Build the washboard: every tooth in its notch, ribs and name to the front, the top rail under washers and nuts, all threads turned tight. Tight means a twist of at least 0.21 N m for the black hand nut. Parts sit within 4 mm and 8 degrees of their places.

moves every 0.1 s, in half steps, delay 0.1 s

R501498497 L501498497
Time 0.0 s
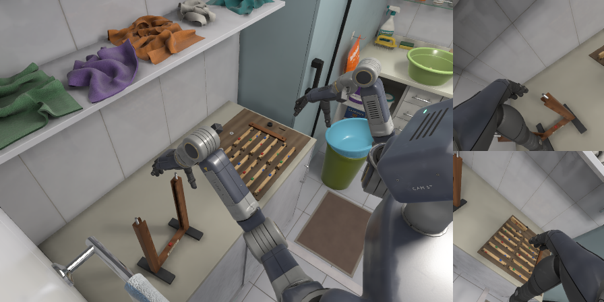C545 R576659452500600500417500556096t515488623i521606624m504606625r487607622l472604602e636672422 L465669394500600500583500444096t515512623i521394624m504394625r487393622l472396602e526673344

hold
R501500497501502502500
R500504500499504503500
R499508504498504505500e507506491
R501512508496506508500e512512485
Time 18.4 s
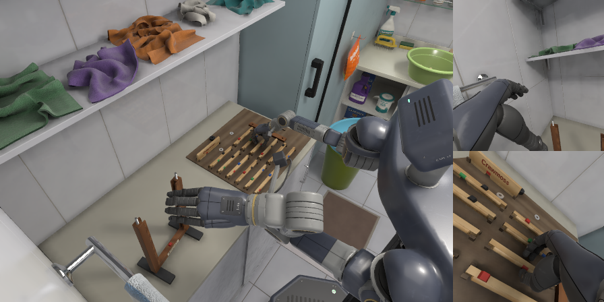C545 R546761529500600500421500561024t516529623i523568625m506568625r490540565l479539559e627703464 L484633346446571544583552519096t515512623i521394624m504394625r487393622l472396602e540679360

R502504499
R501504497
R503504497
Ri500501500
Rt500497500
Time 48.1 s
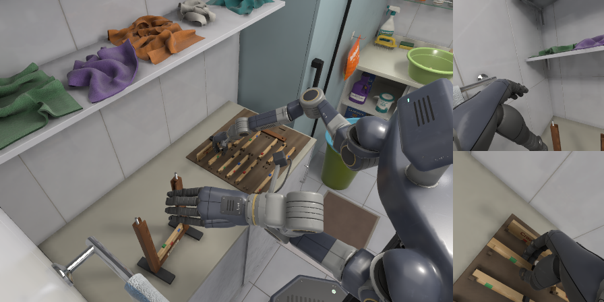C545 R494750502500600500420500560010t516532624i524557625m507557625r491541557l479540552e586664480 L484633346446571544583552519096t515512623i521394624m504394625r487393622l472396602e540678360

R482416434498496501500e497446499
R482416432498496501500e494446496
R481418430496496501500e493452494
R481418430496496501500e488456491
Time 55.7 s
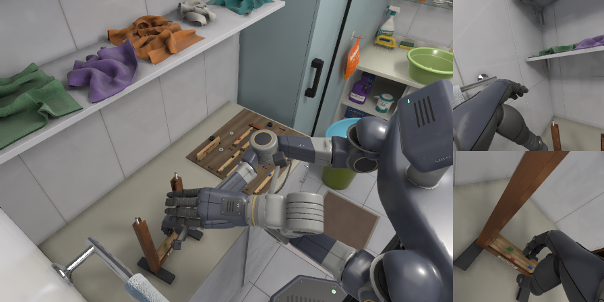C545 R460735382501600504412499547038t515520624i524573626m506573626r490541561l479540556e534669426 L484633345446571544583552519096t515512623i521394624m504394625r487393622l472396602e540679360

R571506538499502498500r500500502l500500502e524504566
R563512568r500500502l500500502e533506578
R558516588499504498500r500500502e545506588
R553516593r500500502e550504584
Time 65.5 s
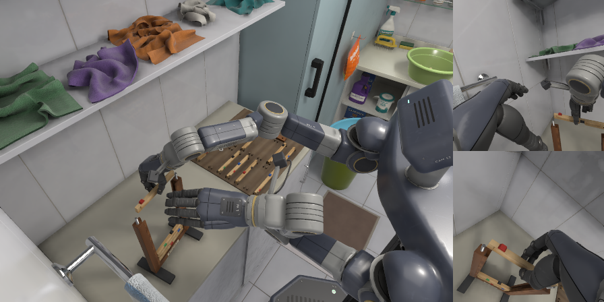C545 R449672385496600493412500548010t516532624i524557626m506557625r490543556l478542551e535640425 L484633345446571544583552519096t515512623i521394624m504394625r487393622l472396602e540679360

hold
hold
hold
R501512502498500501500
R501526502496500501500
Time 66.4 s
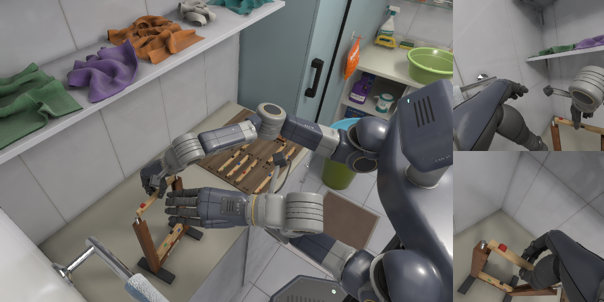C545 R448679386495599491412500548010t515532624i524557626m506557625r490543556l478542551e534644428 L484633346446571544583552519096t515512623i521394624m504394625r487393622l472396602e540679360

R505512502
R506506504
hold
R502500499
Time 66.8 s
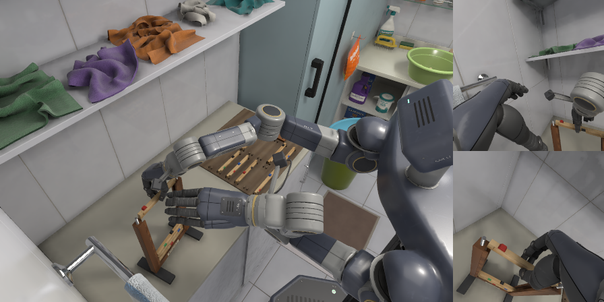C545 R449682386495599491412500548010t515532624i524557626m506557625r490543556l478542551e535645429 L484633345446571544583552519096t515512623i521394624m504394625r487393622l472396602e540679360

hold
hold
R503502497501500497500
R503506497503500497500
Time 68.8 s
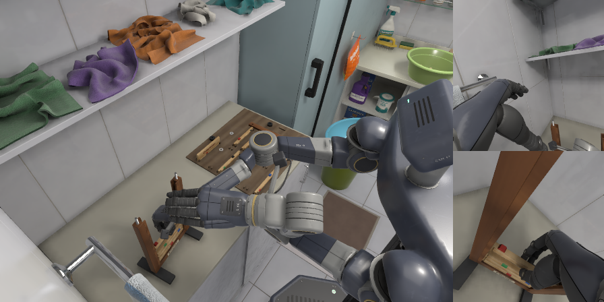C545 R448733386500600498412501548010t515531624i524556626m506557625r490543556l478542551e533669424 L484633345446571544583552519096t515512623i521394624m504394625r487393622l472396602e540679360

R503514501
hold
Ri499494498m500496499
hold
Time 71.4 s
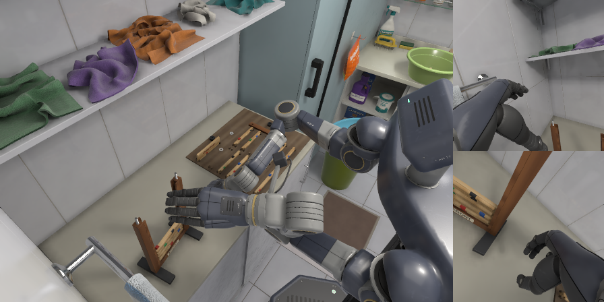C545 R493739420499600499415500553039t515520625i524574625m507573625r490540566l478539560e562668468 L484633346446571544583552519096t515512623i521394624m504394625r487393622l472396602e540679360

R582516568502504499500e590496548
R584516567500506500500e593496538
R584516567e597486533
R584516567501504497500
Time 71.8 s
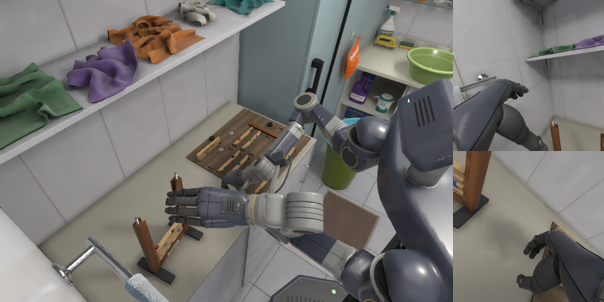C545 R511743436499600499417500556039t515520625i524574625m507573625r490540566l478539560e582667478 L484633346446571544583552519096t515512623i521394624m504394625r487393622l472396602e540679360

R584516565501504497500
R584516565502504499500e603482509
R584516567502504499500e605474502
R582516566500504500500e599474491
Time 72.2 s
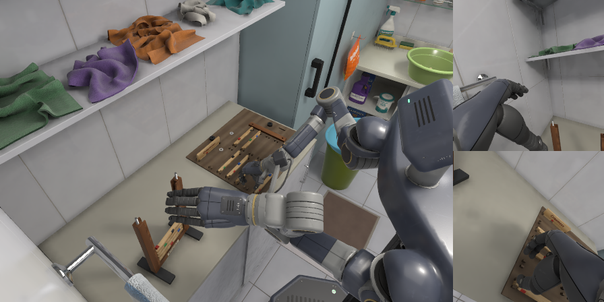C545 R529747451500600500419500559039t515520625i524574625m507573625r490540566l478539560e605663483 L484633346446571544583552519096t515512623i521394624m504394625r487393622l472396602e540679360

R576516562500504500500e589472487
R560520546e565488485
R539524531502502499500
R520516514
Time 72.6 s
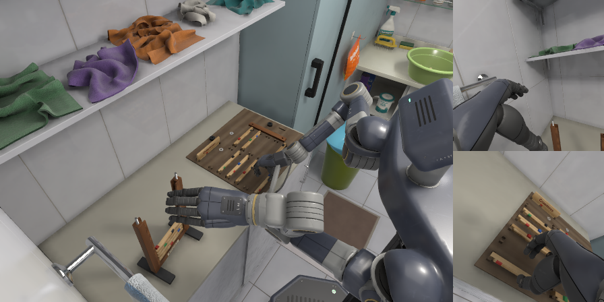C545 R545751464500600500420500561039t515520625i524574625m507573625r490540566l478539560e625658480 L485633346446571544583552519096t515512623i521394624m504394625r487393622l472396602e540679360

hold
hold
hold
hold
hold
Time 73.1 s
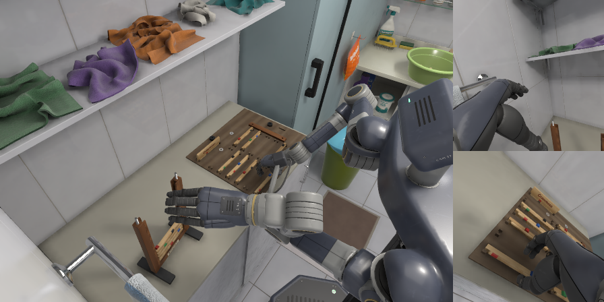C545 R547753466500600500421500561039t515520625i524574625m507573625r490540566l478539560e628660480 L484633346446571544583552519096t515512623i521394624m504394625r487393622l472396602e540679360

R499512498t500506499i500496500m500496500
R499526498t500506499
R499530498t500505500i500496500m500496500
R501528497t500503500i500496500m500496500
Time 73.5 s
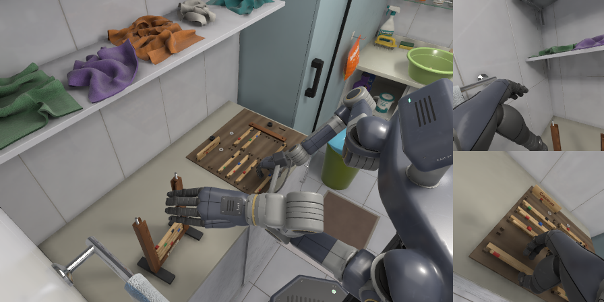C545 R547757466500600500421500561030t515525624i524570625m507570625r490540566l478539560e628663479 L484633346446571544583552519096t515512623i521394624m504394625r487393622l472396602e540679360

R501522497t500503500i500496500m500496500
R502514499t500503500i500496500m500496500
R502504499500500500500t500503500i500496500m500496500
R501500497t500503500i500496500m500496500
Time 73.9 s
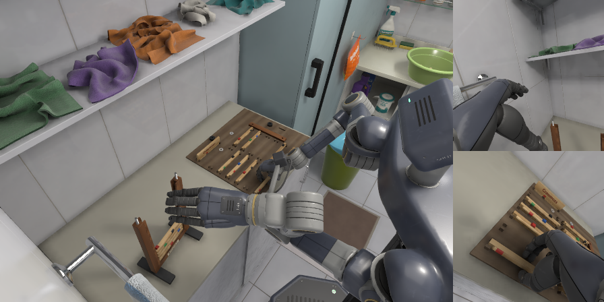C545 R547761466500600500421500561023t515527624i524566625m507566625r490540566l478539560e628667479 L484633346446571544583552519096t515512623i521394624m504394625r487393622l472396602e540679360

Rt500504500i500496500m500496500
Ri500496500m500495500
Rt500503500i500496500m500495500
Rt500504500i500496500m500495500
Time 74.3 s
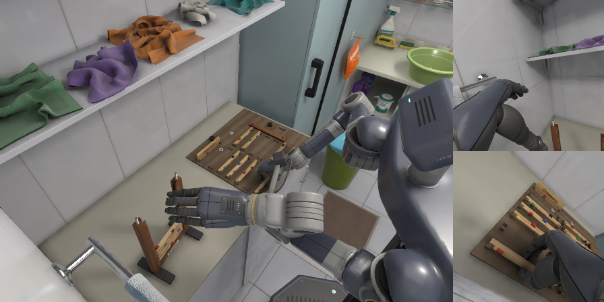C545 R547762466500600500421500561014t515531624i524561625m507560625r490540566l478539560e628668479 L484633346446571544583552519096t515512623i521394624m504394625r487393622l472396602e540679360

Rt500499500i500496500m499500500
Rt500501500i500499500m500499500
Rt500505498i500499499m500497498r500500499l501500499
Rt501511497i499497499m500495498r500500497l501500498
Rt501513496i499496498m499494497l501500497
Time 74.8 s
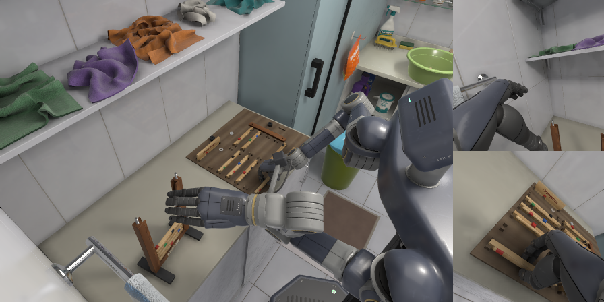C545 R547762466500600500421500561013t515531625i524558626m506559626r490540566l478539560e628668479 L484633346446571544583552519096t515512623i521394624m504394625r487393622l472396602e540679360

Rm499494498r500500497
R501496497t501511497i499495498r500500497l501500497
R501492497r500500497
R497474499r500500497l500500498e491476505
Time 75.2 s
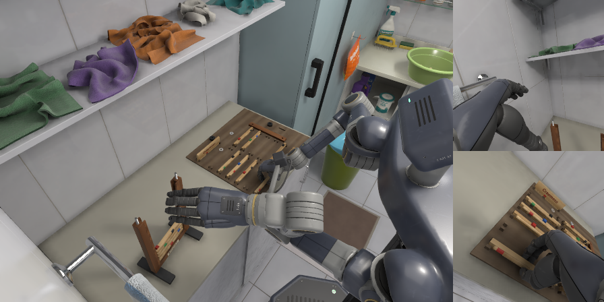C545 R547761466500600500421500561010t515533624i523558625m506558625r490540562l479539556e628668479 L484633346446571544583552519096t515512623i521394624m504394625r487393622l472396602e540679360

R490454497m500494497r500500497l500500498e484456510
R469438496e467446514
R445430495498498501500r500501497l500501498e445440514 Le499500498
R427430493498496501500e430440513
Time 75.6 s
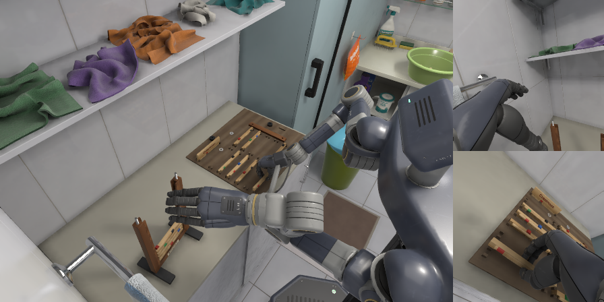C545 R543753466500600500421500561010t515533624i523558625m506558625r490540559l479539553e624660481 L484633346446571544583552519096t515512623i521394624m504394625r487393622l472396602e540679360

R420434491498496501500e424444507
R418436492498496501500r500501499l500501499e423448500
R419436493499496503500e432450495
R418434492499496503500e435452490
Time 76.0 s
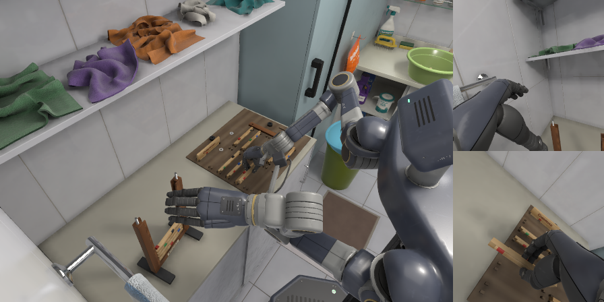C545 R526738465500600499419501559010t515533624i523558625m507558625r490541557l478540552e608647482 L484633346446571544583552519096t515512623i521394624m504394625r487393622l472396602e540679360

R417434490499496503500r499501499l500501499e446474492
R421432486499496503500e456500495
R424430483499496503500e461514497
R429428479498496501500e461518497
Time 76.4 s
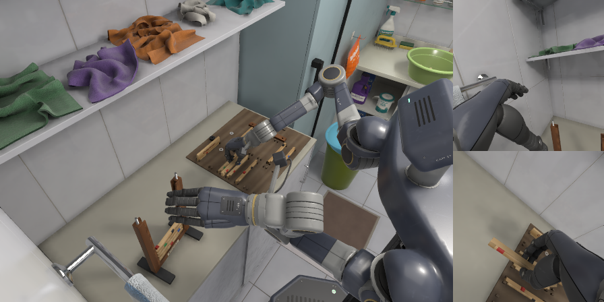C545 R507724463498600497417500556010t515533624i523558625m507558625r490542556l478542551e596641481 L484633346446571544583552519096t515512623i521394624m504394625r487393622l472396602e540679360

R433426473498496501500e456516495
R437422468499496503500e452514492
R441420462499496503500e449512489
R448420457498496501500e446514486
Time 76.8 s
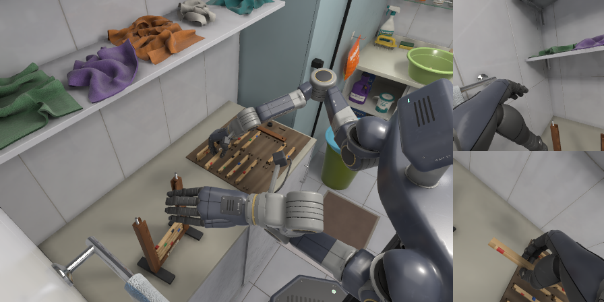C545 R492708458497600496416500553010t515533624i523558625m507558625r490542556l478542551e587644479 L484633346446571544583552519096t515512623i521394624m504394625r487393622l472396602e540679360

R455418453498496501500e446502481
R461420451499496503500e445502478
R466424448e449498476
R477438455499498503500e456500478
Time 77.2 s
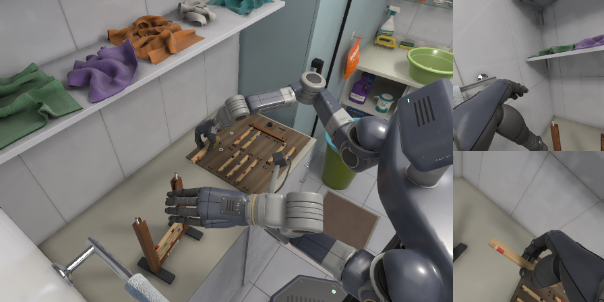C545 R481690448497600494414500551010t515533624i523558625m507558625r490542556l478542551e575645475 L484633346446571544583552519096t515512623i521394624m504394625r487393622l472396602e540679360

R487452464e466504483
R490460467498498501500
R486460462
R478454446500498500500
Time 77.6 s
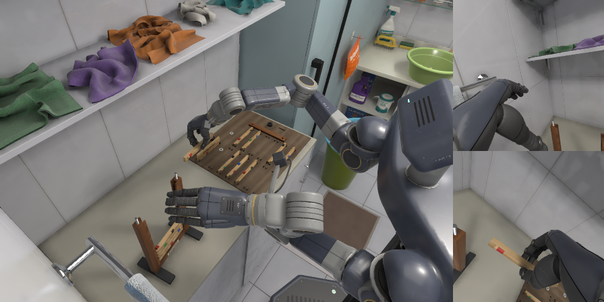C545 R477679439496600493413500549010t515533624i523558625m507558625r490542556l478542551e568644471 L484633346446571544583552519096t515512623i521394624m504394625r487393622l472396602e540679360

R469450426498496501500
R460458413e438470440
R456472408501500502500
R455484406
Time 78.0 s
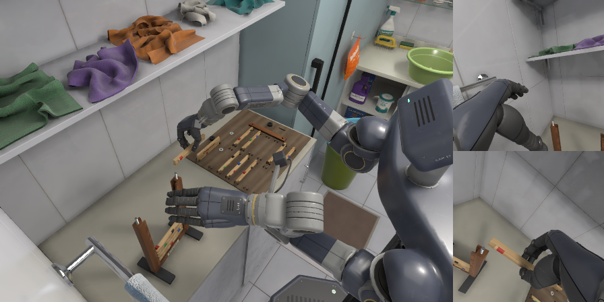C545 R471670427496600492412501548010t515533624i523558625m507558625r490542556l478542551e557639462 L484633346446571544583552519096t515512623i521394624m504394625r487393622l472396602e540679360

R453494406
R451498407e443494414
R453500406e450494410
R454502410e456500408
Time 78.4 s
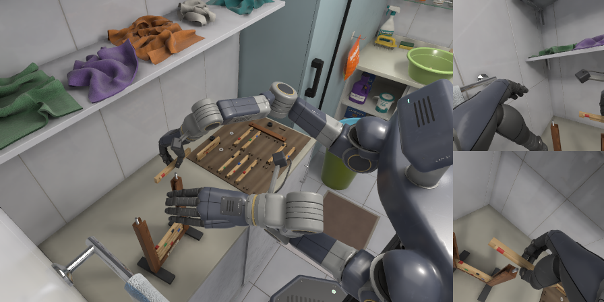C545 R459667404496600492412500548010t515533624i523558625m507558625r490542556l478542551e543637445 L484633346446571544583552519096t515512623i521394624m504394625r487393622l472396602e540679360

R460506419e463504411
R472518442
R486528467
R495520487
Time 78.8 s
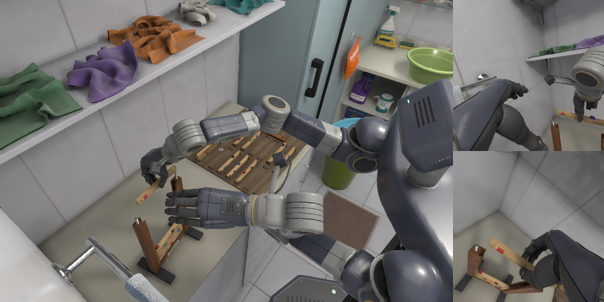C545 R450669388496600492412500548010t515533624i523558625m507558625r490542556l478542551e536637427 L484633345446571544583552519096t515512623i521394624m504394625r487393622l472396602e540679360

hold
hold
hold
hold
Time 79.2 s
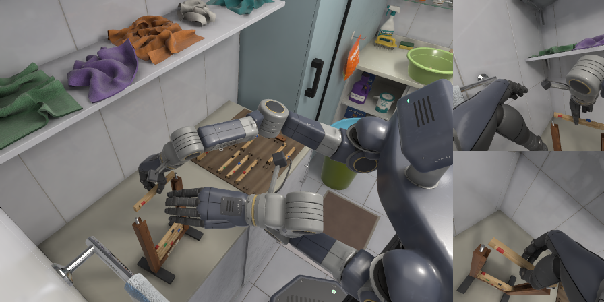C545 R449672386496600492412500548010t515533624i523558625m507558625r490542556l478542551e535639425 L484633345446571544583552519096t515512623i521394624m504394625r487393622l472396602e540679360

hold
R503500501
hold
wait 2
R504512499502496499500
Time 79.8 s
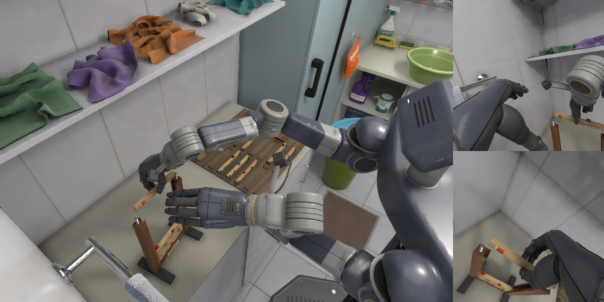C545 R449672386496600492412500548010t515533624i523558625m507558625r490542556l478542551e535639426 L484633345446571544583552519096t515512623i521394624m504394625r487393622l472396602e540679360

R504526499504494499500
R503530501
R504528499501498502500
R504522499
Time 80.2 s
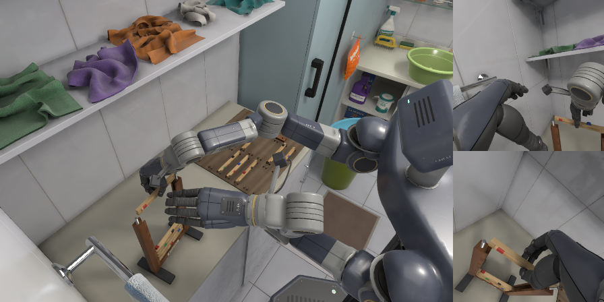C545 R449677386496600494411500546010t515533624i523558625m507558625r490542556l478542551e535641427 L484633345446571544583552519096t515512623i521394624m504394625r487393622l472396602e540679360

R504516501500500500500
R503510503
R503506503
R504504501
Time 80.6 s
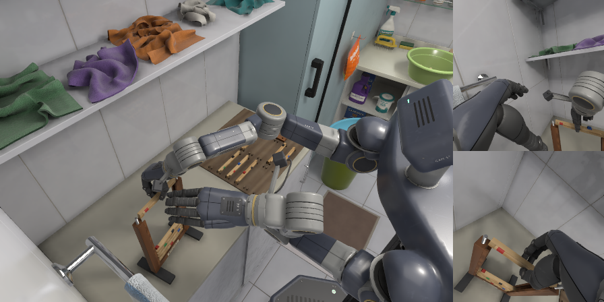C545 R449681386496600494411499545010t515533624i523558625m507558625r490542556l478542551e535643428 L484633345446571544583552519096t515512623i521394624m504394625r487393622l472396602e540679360

Rt500511497i500496499r500501500
hold
hold
R502502499
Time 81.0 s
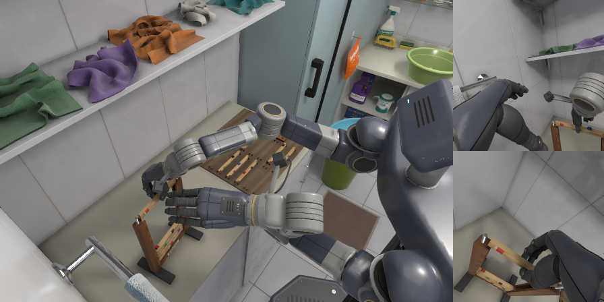C545 R449682386496600494411499545010t515533624i524558625m507558625r490543556l478542551e535644429 L484633345446571544583552519096t515512623i521394624m504394625r487393622l472396602e540679360

R502506499502502499500
R503508497506502498500
R503510497508500497500
R501518497507500495500
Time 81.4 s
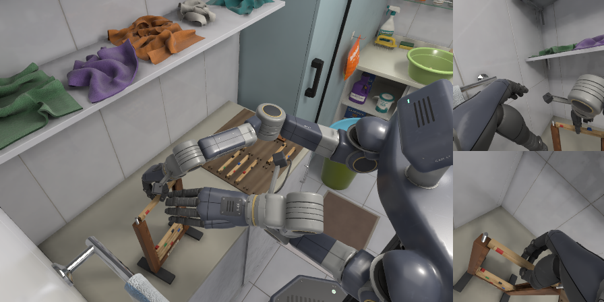C545 R449683386496600495411499546010t515533624i524558625m507558625r490543556l478542551e534644427 L484633345446571544583552519096t515512623i521394624m504394625r487393622l472396602e540679360

R501530497505500496500
R501552497504500499500e496520495
R502574499e497530503
R503590501e495546504
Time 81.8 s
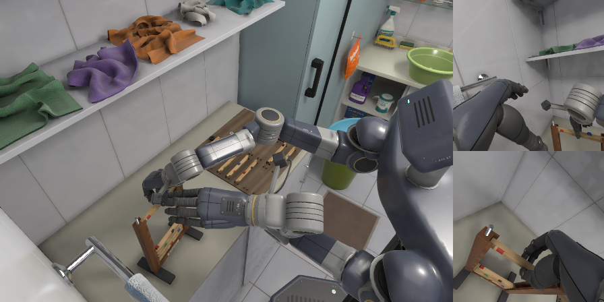C545 R449691386499600500411500546010t515533624i524558625m507558625r490543556l478542551e533647425 L484633345446571544583552519096t515512623i521394624m504394625r487393622l472396602e540679360

R503600501e497552503
R502604499e498550501
R504602499e501552497
R504596499e502550493
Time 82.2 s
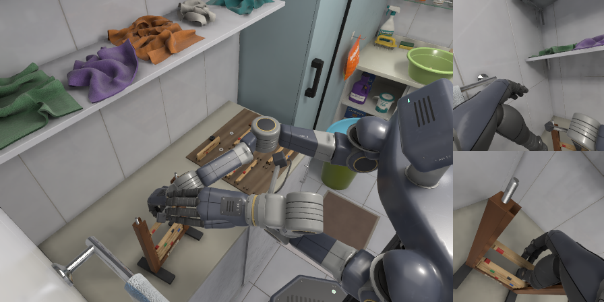C545 R449713386499600500411500546010t515533624i524558625m507558625r490543556l478542551e533657426 L484633345446571544583552519096t515512623i521394624m504394625r487393622l472396602e540679360

R502586499e499542485
R502564499
R504538499
R504516499
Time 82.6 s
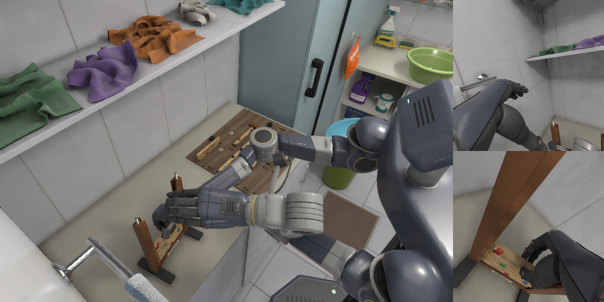C545 R449732386500600500411500546010t515533624i524558625m507558625r490543556l478542551e533666424 L484633345446571544583552519096t515512623i521394624m504394625r487393622l472396602e540679360

hold
R502500499
hold
Rt500508498i499497499m499496498
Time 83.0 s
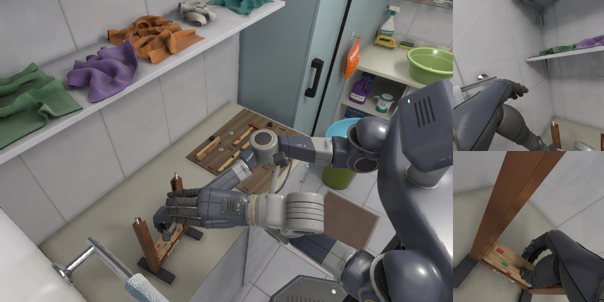C545 R449734386499600500411499546010t515533624i524558625m507558625r490543556l478542551e533667424 L484633345446571544583552519096t515512623i521394624m504394625r487393622l472396602e540679360

Rt500503500i500499500m500499500
R502498499t500499500i500501500m500501500
R503496501t500498500i500502500m500502500
R503492501t500497500i500504500m500503500
R504474499t500496500i500505500m500504500
R508456497t500489500i500512500m500513500r500498503l501498504
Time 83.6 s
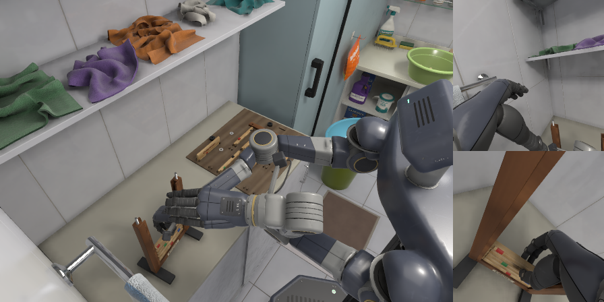C545 R449733386499600500411500546016t515530625i524561625m506561625r490543556l478542551e533667424 L484633345446571544583552519096t515512623i521394624m504394625r487393622l472396602e540679360

R521458492t500491500r500497504l500499503
R539472486i500508500r500499505l501498506
R562486477m500503500r500499503e508486527
R579494477l500500502e510488533
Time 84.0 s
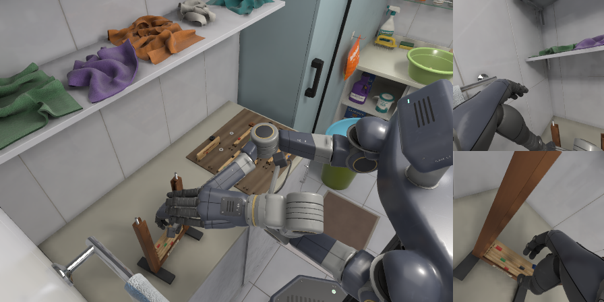C545 R455725384499600500411499546037t515521625i524573625m506573625r490541561l478540555e533663428 L484633345446571544583552519096t515512623i521394624m504394625r487393622l472396602e540679360

R580502498r500500502l500500502e513494540
R572510529r500500502
R561516561499502498500r500500502
R554522583499504498500r500500502l501500502
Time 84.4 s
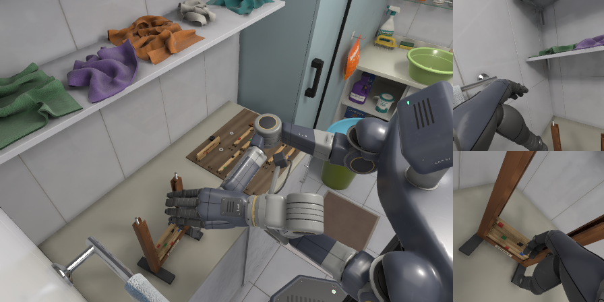C545 R471726386499600500411499546038t515520625i524573625m506573625r490540563l478539558e537662438 L484633345446571544583552519096t515512623i521394624m504394625r487393622l472396602e540679360

R552524590500504500500r500500502e550508580
R550524590500504500500r500500502e555502576
R550522590e557498569
R549520588501502497500e562504565
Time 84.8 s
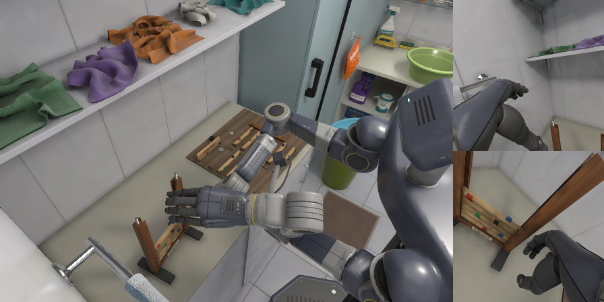C545 R482732406499600500413499549038t515520625i524573625m506573625r490540566l479539560e548663455 L484633346446571544583552519096t515512623i521394624m504394625r487393622l472396602e540679360

R546516592499504498500e569504562
R545516594500504500500e571498555
R543516595e574492550
R541514594502504499500e577492547
